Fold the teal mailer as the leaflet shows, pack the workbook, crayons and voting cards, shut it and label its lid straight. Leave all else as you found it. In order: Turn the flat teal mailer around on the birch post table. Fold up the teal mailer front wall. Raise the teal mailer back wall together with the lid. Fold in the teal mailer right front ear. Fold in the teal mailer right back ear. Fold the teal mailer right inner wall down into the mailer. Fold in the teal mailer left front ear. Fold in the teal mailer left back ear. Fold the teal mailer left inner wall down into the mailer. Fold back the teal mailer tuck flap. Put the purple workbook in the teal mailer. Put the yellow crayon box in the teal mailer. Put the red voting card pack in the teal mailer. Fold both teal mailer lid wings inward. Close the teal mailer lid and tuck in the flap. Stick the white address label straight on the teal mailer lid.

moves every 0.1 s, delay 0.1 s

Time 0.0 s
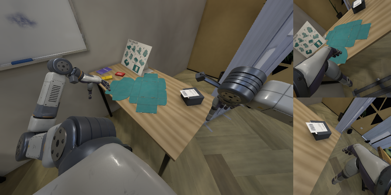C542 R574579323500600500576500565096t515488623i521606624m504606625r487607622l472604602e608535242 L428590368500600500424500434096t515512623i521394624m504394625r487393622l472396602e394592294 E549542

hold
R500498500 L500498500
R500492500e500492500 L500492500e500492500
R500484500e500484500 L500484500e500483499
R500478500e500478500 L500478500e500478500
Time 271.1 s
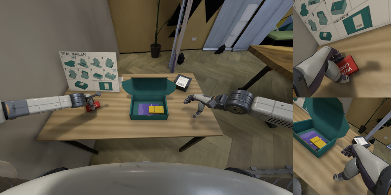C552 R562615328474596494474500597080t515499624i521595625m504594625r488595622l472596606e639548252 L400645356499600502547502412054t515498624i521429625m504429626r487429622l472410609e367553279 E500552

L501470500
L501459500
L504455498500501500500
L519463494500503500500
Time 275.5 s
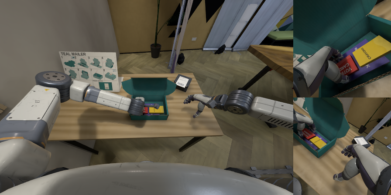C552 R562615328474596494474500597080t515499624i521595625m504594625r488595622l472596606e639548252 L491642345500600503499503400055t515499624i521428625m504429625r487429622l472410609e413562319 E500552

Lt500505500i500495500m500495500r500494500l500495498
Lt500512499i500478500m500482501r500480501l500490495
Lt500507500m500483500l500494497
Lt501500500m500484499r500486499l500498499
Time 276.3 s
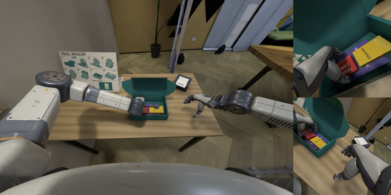C552 R562615328474596494474500597080t515499624i521595625m504594625r488595622l472596606e639548252 L491642345500600503499503400082t515502625i521406625m504406625r487405622l473406608e413562319 E500552

L500487500e500489502
L500475501l500497499
L501466500
L500459500e494475500
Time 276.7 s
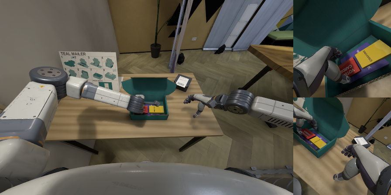C552 R562615328474596494474500597080t515499624i521595625m504594625r488595622l472596606e639548252 L491632345500600503499503400081t515501624i521406625m504405625r487405622l472405607e412555320 E500552

L499458500e495472500
L500473500e495484499
Re500500500 Le499495500
hold
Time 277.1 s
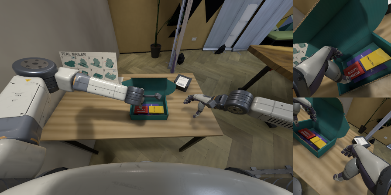C552 R562616328474596494474499597080t515499624i521595625m504594625r488595622l472596606e639548253 L491622345500600503499503400081t515501624i521406625m504405625r487405622l472404607e411549320 E500552

hold
hold
hold
R497492503499503503500t500513500i500487500m500488500r500489500l500490503 L491490499500500497500t500488500i500512500m500512500r500511500l500510503
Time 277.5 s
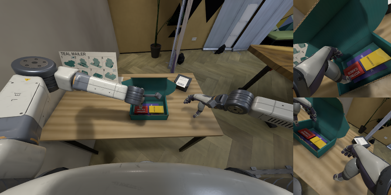C552 R562615328474596494474499597080t515499624i521595625m504594625r488595622l472596606e639548252 L491621345500600503499503400081t515501624i521406625m504405625r487405622l472404607e411548320 E500552

R493483507499506506500l500489503 L480479499499500493500l500511503
R489474510499509508500t500512500i500488500m500488500r500489500l500490502 L466473498498499488500t500489500i500511500m500512500r500511499l500510502
R487469512498512510500t500511500i500488500m500488500r500488500l500488500 L455472497498499484500t500490500i500511500m500512500r500511499l500512500e435489455
R487468515498513511500t500510500i500495500m500490500r500489500l500490500 L450471497498499483500t500490500i500510500m500510500r500511500l500510500
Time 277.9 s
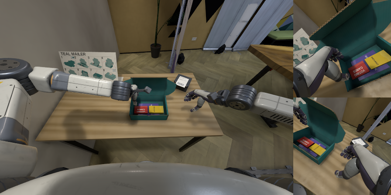C552 R558607331465593495484499599054t515512624i521581625m504581625r488583622l472584610e639547253 L481612344513599501500501400056t515489625i521418626m504419625r487417622l472416610e397545313 E500552

R488471518498512511500i500495500m500495500r500495500l500497500 L450471497498499483500t500491500i500505500m500505500r500505500l500503499
R491476522498512511500t500502500i500497500m500498500r500497500l500498500 L452472499497499482500t500497500i500503500m500503500r500504500l500502500
R494480526498513511500i500498500l500498500 L455474504497499482500t500501500m499500500
R496485531498513511500t501509498i500494499m500496499 L464476517497499482500t500496499i500505499m500502500l500502500
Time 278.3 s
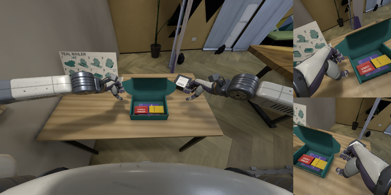C552 R553594341448585501505502600038t515520624i521573625m504573625r488573622l472576609e638546260 L459599344541591497502496400039t515481625i521427626m504427625r487426621l472424609e367543280 E500552

R498488535498512511500t500505499i500497500m500499500 L475480530497499481500t500499500i500501500m500499500
R499492537498512511500t501511498i500494499m500497500 L487484544498498481500t500493499i500503500m500502500
R499493537498512510500t500496501i500502501m500502501 L495488550498498483500t499500500i500498500m500501500e509498518
R499495530499510508500 L500491544498499486500t500501500i500499500m500501500
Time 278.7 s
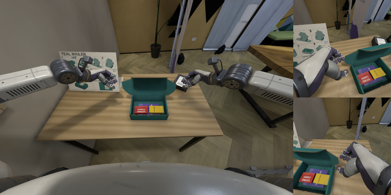C552 R552590355437577508521506598026t516528623i521568625m504570625r488573622l472575609e636546266 L453591358562579496502493400033t515477624i521430625m504428625r487427621l472425609e365544276 E500552

R500495521500507506500 L500494531499499490500
R500497510500504504500 L500498514499499495500
L500498503
L501500499500500500500
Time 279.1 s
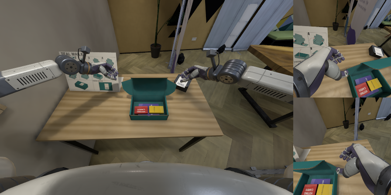C552 R551588363432572513528509595035t515522624i521572626m504573625r488573622l472575609e634546272 L453589369571570495502490400036t515479624i521428625m504428625r487427621l472425609e368544282 E500552

hold
R499502500 L502502500
R492508501 L508509499500501500500
R485516502e494503515 L516516498501502500500
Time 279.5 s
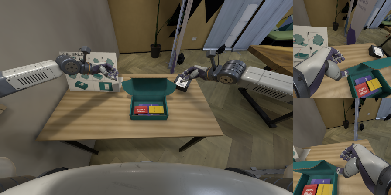C552 R550590363432572514529509595035t515522624i521572626m504573625r488573622l472575609e634546273 L455590369571570494501491400036t515479624i521428625m504428625r487427621l472425609e369545283 E500552

R480522504e492504520 L522522498
R478524505 L523523499e509504516
R480521504 L521521499e509501515
R485516503 L516515499
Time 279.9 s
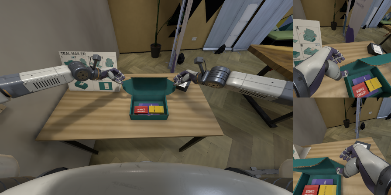C552 R542599364432572513528509595035t515522624i521572626m504573625r488573622l472575609e630548281 L464599368571570494500491400036t515479624i521428625m504428625r487427621l472425609e373546289 E500552

R492509501 L509509498
R497502500
hold
hold
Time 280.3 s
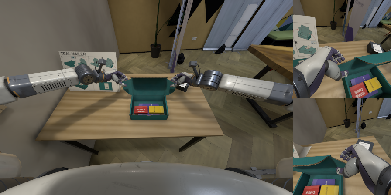C552 R539601365432572514529509595035t515522624i521572626m504573625r488573622l472575609e629550283 L466601368571570494500491400036t515479624i521428625m504428625r487427621l472425609e374547291 E500552

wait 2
Rt500505500i500493500m500495500r500494500l500496500 Lt500495500i500505500m500505500r500505500l500505500
hold
Ri500493499m500495500r500494500l500495500 Li500505500m500505500r500505500l500505500
Rt500504500i500493499m500495500r500494500l500495500 Lt500496500i500505500m500505500r500505500l500505500
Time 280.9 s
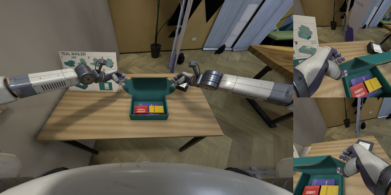C552 R539601365432572514529509595026t515526624i521566626m504568625r488568622l472571609e629550283 L466601368571570494500491400027t515475624i521432625m504433625r487431621l472430609e373547291 E500552

Rt500504500i500494500m500495500r500494500l500495500 Li500505500m500505500r500505500l500505500
Rm500495500r500494500l500494500 Lt500496500i500505500m500505500r500505500l500505500
Rt500504500i500495500m500495500r500494499l500494500 Lt500496500i500506500m500505500r500505500l500505500
Rt500504500i500494500m500495500r500494500l500494500 Lt500496500i500506500m500505500r500505500l500505500
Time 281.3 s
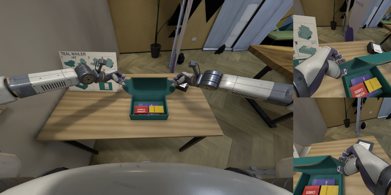C552 R539601365432572514529509595017t515529624i521560626m504563625r488561622l472566610e629550283 L466601368571570494500491400019t515471624i521437626m504438625r487437621l472435609e373547291 E500552

Rt499504500i500494500m500495500r500494500l500494500 Lt499496500i500506500m500505500r500505500l500505500
Rt499504500i500494500m500494500r500495500l500494500 Lt499496500i500506500m500505500r500505500l500505500
Rt500504500m500494500r500495500l500494500 Lt500496500i500506500m500505500r500505500l500505500
Rt500505500m500494500l500495500 Lt500495500i500505499m500505500r500505500l501506500
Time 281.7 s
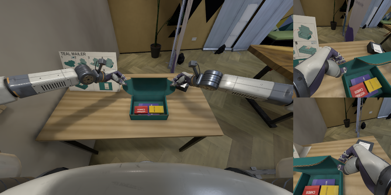C552 R539601365432572514529509595006t515534624i521553626m504557626r488554622l472558610e629550283 L466601368571570494500491400008t515467624i521444626m504444625r487443622l472441609e373547291 E500552

Rt500501500i500497499m500498500r500497500l500496500 Lt500495500i500504499m500504500r500505500
Rt501506498i499495498m500500499r500495500l500494500 Lt500495500i500501500
Rt501511496i499492497m500499498 Lt500496498i499504499m500501499r500506500l500505500
Rt502515495i499491497m500498498 Lt501490496i499507497m500502498r501502499
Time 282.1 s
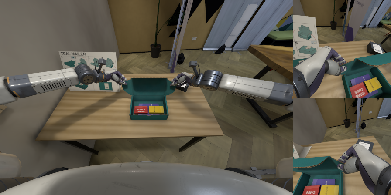C552 R539601365432572514529509595001t515536625i521551626m504552625r488550622l472552610e629550283 L466601368571570494500492400000t515463625i522448626m504448626r487448622l473447609e373547291 E500552

Rr500497498 Lt502486494i499509496m500504497r501503499
Rt501514495i499490496m500498499r501496498 Lm500503499r501503499
Lt501486495i499508497r500502499
hold
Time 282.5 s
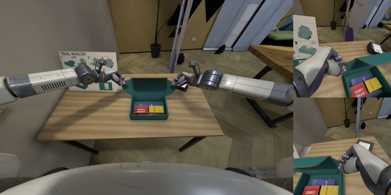C552 R539601365432572514529509595000t515537624i521550626m504551624r487548622l472549610e629550283 L466601368571571494500492400000t515462624i521449625m504449625r487450622l472451609e374547291 E500552

Rm500499500 Lr501503499
Lr501502499
hold
L500500498499496500500
L500500494499489501500
L501500492500483502500
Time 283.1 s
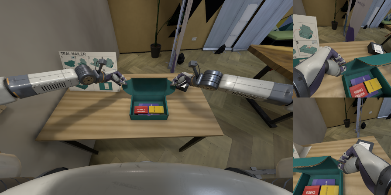C552 R539601365432572514529509595000t515537624i521550626m504550624r488548622l472549610e629550283 L466601367571571497504491401000t515462624i521449625m504449625r488449622l472451609e373547290 E500552

L502500492500481502500
R500500498500504499500 L502500493500481501500
R499500496500512498500 L503500493500481501500
R497500493500517498500 L504499493500481501500e508506510
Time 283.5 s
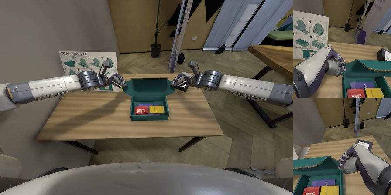C552 R539601364433573517533509594000t515537624i521550626m504550624r488548622l472549610e629550283 L466601365567573516531492405000t515463624i521450625m504448625r487448622l472451609e373552289 E500552

R496500493500519499500i500492497r500497498 L505499492499481501500
R495500493500519499500 L506499493499481502500i500506498r501506497
R494500494500519498500 L506500494500481502500
R494500494500518498500 L507500494500481501500
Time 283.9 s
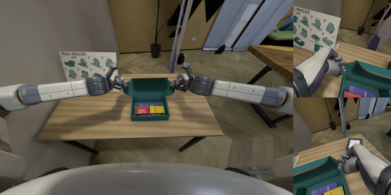C552 R538601362444574536561507579000t515537624i522551626m504551624r487548622l472549610e624554289 L468601362557574536559493420000t514462624i521450625m504448626r487447623l472451609e378556296 E500552

R493500494500518498500 L507499494499481501500
R492500494500518499500 L508500494499481501500e527503526
R492500495500518499500 L508500495500482502500t503486496m501504498r501505497
R491500495500514499500e476503523 L508500495500486502500
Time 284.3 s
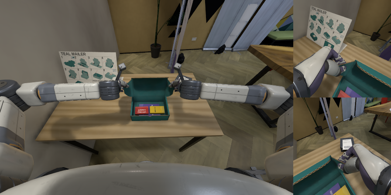C552 R537600360456575549578506562000t515537624i522551626m504551624r487548622l472549610e618557296 L469601361545575548577494436000t514462624i521450625m504448626r487447622l472451609e385558303 E500552

R491500495t500513495i498490496m500498499 L508500496499493501500
R490500495 L509500496499498500500m500504498r500503499
R489500496 L510500497
R489500497 L511500498t502488496i499510496
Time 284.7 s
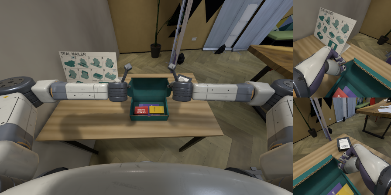C552 R534600359461575553584505555000t515538624i521553626m504551624r487547621l472549610e612558303 L472600359539575553583496444000t515461624i522447626m504448625r488449621l472451609e393559309 E500552

R488500498 L511501499
R489500499t499511496 L509501499
L507501499
Lt499488495m500501499
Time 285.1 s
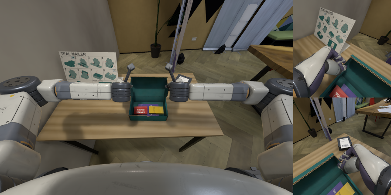C552 R532600358462575553584505554000t516538624i521555627m504550624r488545620l472549610e609558305 L474600359539575553584496445000t518461624i522444627m504450625r487450621l472451609e396560310 E500552

hold
Lt498489495
R498501500498496500500t499505499i500493498m500499500 L500501501498505499500t499494498i499507498m500501500
R502501500496494501500t499500500i500499500m500500501 L493500503496510499500t500500501i500501500m500500501
R506499500495490501500t500498500i500502500m500502500r500502500l500502500 L487499504495513499500t500502500i500498500m500498500r500498500l500498500
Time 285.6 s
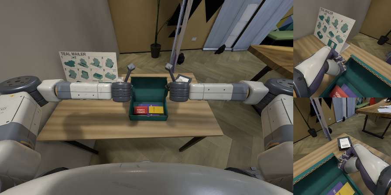C552 R532600359461576552583505555000t517538624i522556627m504550624r488545620l472549610e611558303 L473600359541576551582494443000t518462624i522444627m504449625r487450621l472451609e392559308 E500552

R510498501497487501500t500496500i499504500m500504500r500505500l500505500 L485498504497514499500t500504500i500495500m500496500r500495500l500495500
R512494501500485500500t500489500i500512500m500513500r499517501l499511500 L487494502499515500500t500510500i500488499m500490500r500487501l500489500
R512490498501484498500t499478500i499522498m500525500r499527501l499527500e524487475 L489490499501517502500t499521500i500475499m500480500r500476501l500473500e475486477
R511488496502483496500t499469500i500529498m500533500r500536500l500530501e521485476 L490488497502517504500t498530500i499470498m500470500r500472501l501472502
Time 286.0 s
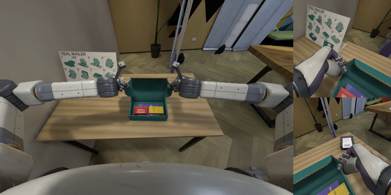C552 R536599358453577542573508568010t516533624i521561627m504556624r487552621l472554610e618556296 L469599360550577540570492429009t518466624i522441628m504444625r487445621l473446609e383556301 E500552

R510487496502483495500t499478500i500521498m500524500r501524501l501528499 L489488496502517505500i499481499r500479501l500475500
R509489498502483495500i500512499m500513500r501514500l501514498 L490489497502517505500i499489499m500484500r500487500l500484498
R509491500502483495500i500503500r500506500l501506498 L491491500503517505500i500496499m500493500r500491500l500491497
R508493503502483495500l500504499 L493494503502517505500m500496500
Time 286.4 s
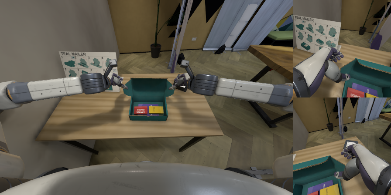C552 R540594357448580531551501586069t515505624i521589625m503588625r488587622l472588609e628549284 L464594358553580528547499412068t516495625i521412626m504413625r487415622l472412610e373550290 E500552

R506495505502483495500 L494495506502517505500
R505498508502483495500 L495497508502517505500
R504499511502483495500 L496500511502517505500
R503501514502483495500 L497501514502517505500e499492500
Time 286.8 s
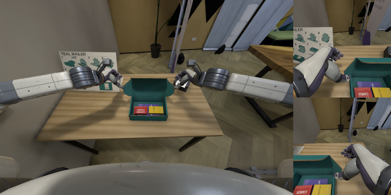C552 R542592358448583521531496595070t515504624i521589626m503589625r487589622l472592608e630548280 L462592360553583518527504404071t516496624i521411625m504411625r487411622l473412609e370548286 E500552

R503503516502483495500e500497502 L498503516502517505500e502491503
R502504516502483495500 L499503516503517504500
R502504516502483495500 L499504516503517504500
R501503516502483495500 L499504516503517505500
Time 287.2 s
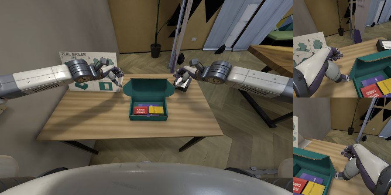C552 R544594365451587509502491600070t515504624i521589626m503589625r487589622l472592608e629546282 L461594367550586506498509400071t516496624i521411625m504411625r487411622l473412609e371545288 E500552

R500504515502483495500 L500504515502517506500
R499504514503483495500 L502504514502517505500
R497505512503483495500e491493514 L504504512503517505500e506500507
R494505509502483495500e494494509 L506505509503517505500e510502513
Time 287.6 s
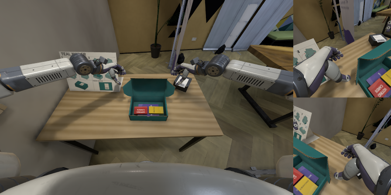C552 R544595371456590500477489597070t515504624i521589626m503589625r487589622l472592608e626544287 L461595373544590497472511405071t516496624i521411625m504411625r487411622l473412609e375544293 E500552

R492504507502483495500e494499509 L508505507503517505500e512503514
R490506504502482495500e489508515 L511505504503517505500
R487505503502482495500e488509516 L514505502502517505500
R485506501502483495500e487506516 L515506500502517505500
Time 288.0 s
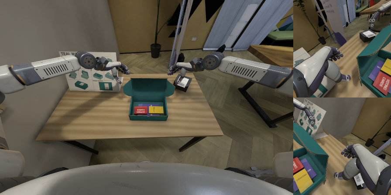C552 R541597373463592493455489588070t515504624i521589626m503589625r487589622l472592608e622545292 L464597375537592492451512414071t516496624i521411625m504411625r487411622l473412609e379545298 E500552

R484506500503483495500 L515506499503518505500
R484506499503483495500 L515506499503517505500
R484506499502483495500 L515506499502517505500
R488504500502487496500 L512505499502513504500
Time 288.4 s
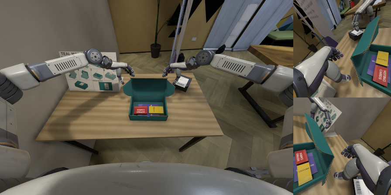C552 R534600373473596487431490571070t515504624i521589626m503589625r487589622l472592608e615548301 L471600374526596486428510432071t516496624i521411625m504411625r487411622l473412609e387549306 E500552

R494502500501494498500 L506502500501506502500
hold
R501499499500500500500 L500499499
R501500500
